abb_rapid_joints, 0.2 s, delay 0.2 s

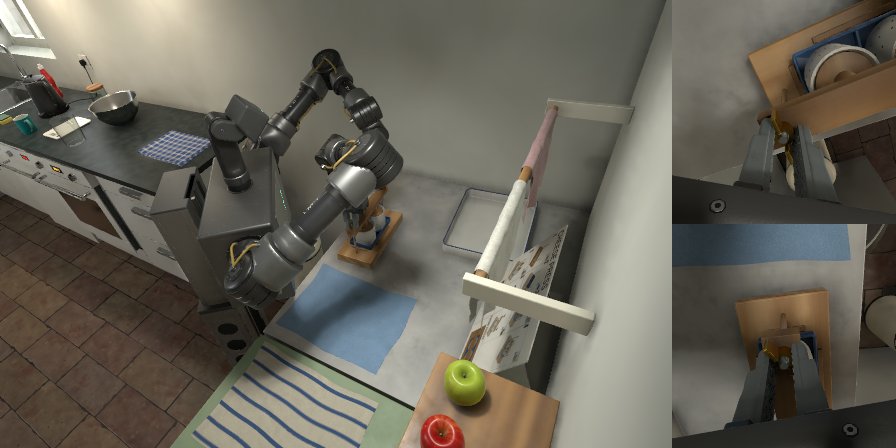R joints 121 -13 -100 113 -62 21 160, 325 77 166, -1 1 -100, -86 51 1, 15. L joints 123 36 -119 123 -69 17 -79, 452 252 166, 1 0 -100, -95 -30 -1, 16. Torso joints 670. Base. Camera 282 -887 1026, -1 75 -66, 98 -12 -14
T_ROB_R: MoveAbsJ [121.0,-13.2,-99.6,113.5,-61.5,20.9,160.4], vmax, fine, tool0;
T_ROB_R: g_MoveTo 15.2;
T_ROB_L: MoveAbsJ [123.1,35.6,-118.9,123.1,-68.5,17.0,-78.6], vmax, fine, tool0;
T_ROB_L: g_MoveTo 16.4;
Set_torso [670.2];
Set_base [0.0,0.0,0.0];

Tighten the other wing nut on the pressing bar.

T_ROB_R: MoveAbsJ [121.3,-13.4,-99.8,113.3,-61.7,20.8,157.8], vmax, fine, tool0;
T_ROB_R: g_MoveTo 52.1;
T_ROB_L: MoveAbsJ [123.2,35.6,-118.8,123.3,-68.9,17.7,-77.6], vmax, fine, tool0;
T_ROB_L: g_MoveTo 7.8;
